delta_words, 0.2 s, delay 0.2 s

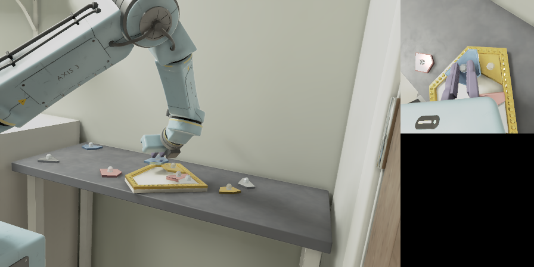R -93 261 918, -37 66 65, 87 0 50, 14. Camera 329, 2 20 98, 100 -9 0

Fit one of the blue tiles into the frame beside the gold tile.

R down 5 near 1 ccw 1 close 14
